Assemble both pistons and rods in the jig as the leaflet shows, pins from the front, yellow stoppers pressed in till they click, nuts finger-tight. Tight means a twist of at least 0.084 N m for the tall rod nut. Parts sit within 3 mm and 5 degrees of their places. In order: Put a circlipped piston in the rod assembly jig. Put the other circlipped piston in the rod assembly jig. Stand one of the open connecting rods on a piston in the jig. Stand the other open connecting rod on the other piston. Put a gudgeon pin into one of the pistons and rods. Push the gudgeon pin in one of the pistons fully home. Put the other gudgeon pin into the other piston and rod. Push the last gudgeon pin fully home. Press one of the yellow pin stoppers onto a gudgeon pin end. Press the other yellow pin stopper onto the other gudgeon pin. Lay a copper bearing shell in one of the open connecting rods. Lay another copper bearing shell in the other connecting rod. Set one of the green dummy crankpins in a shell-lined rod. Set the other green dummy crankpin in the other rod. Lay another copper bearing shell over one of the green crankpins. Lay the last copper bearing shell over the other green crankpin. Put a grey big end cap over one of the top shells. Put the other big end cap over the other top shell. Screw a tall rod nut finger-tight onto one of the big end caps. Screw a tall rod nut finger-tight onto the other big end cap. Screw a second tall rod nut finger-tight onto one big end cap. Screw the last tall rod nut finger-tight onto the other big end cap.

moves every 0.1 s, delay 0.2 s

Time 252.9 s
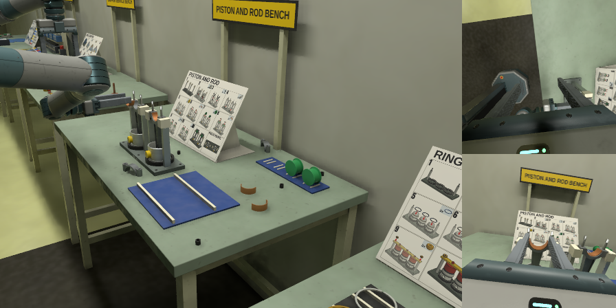C522 R401597624584500554554500416051e396558532 L337572638500600500582500557100e259529658

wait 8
R500498498
hold
hold
hold
R504499501
R509500503500500499500e501510496
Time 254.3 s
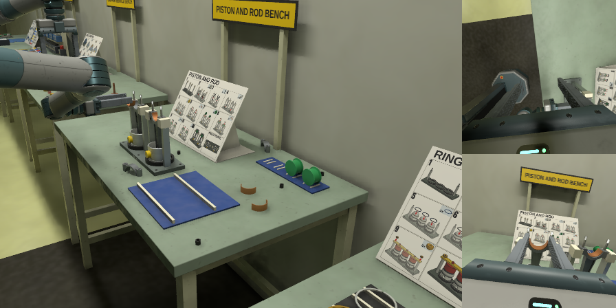C522 R402597624584501554554500416051e397558532 L337572639500600500582500557100e259529658

R515500506e502514494
R517501507e502514494
R515503506
R510506504500500500500
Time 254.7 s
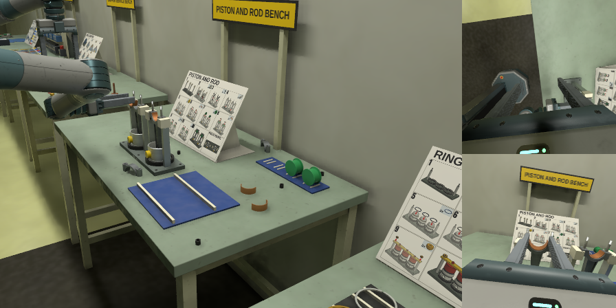C522 R405598626584500554554500416051e397561530 L337572639500600500582500557100e259529658

hold
hold
R500500499
hold
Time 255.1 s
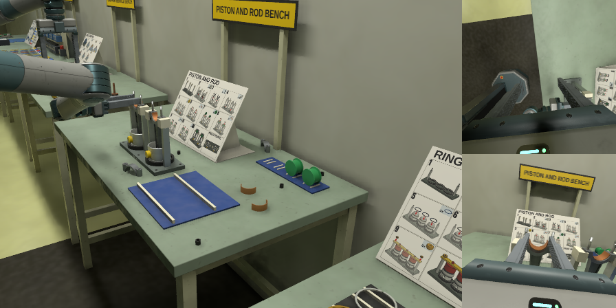C522 R408599627584500554554500416051e397562530 L337572639500600500582500557100e259529658

hold
R500499498501500500515
R499499499501500500508
hold
R499499499500500500500
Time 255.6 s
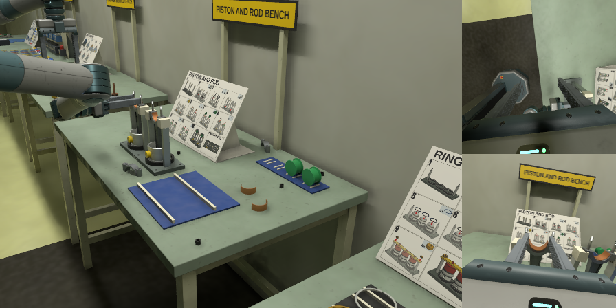C522 R408600627584500554554500416065e397562530 L337572639500600500582500557100e259529658

hold
R500499498
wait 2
R496498495
R488496490
R481497480500500501500
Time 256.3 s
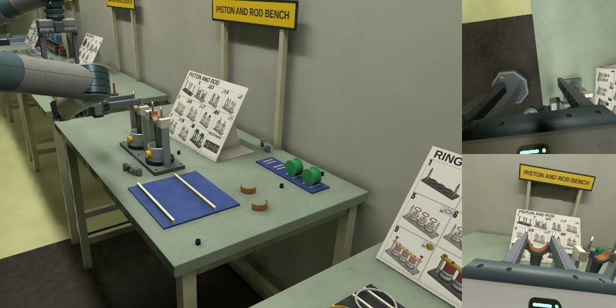C522 R408600627584500554554500416059e397563530 L337572639500600500582500557100e259529658

R477499467501500504500
R481507451503501510500
R491517437505502519500
R503527426507503527500e539522448
